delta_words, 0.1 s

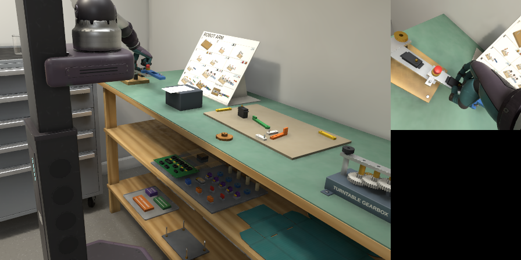R -252 379 1784, -7 100 2, 79 4 61, 7, tips 18 31 107, 18 62 108, 7 45 63, -10 43 56, -22 42 51. Base. Camera 1301, 1 36 93, 100 -4 0

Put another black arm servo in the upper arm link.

R down 1 close 7t500507496i501491495m500499501r500500500l500500500 B500500500
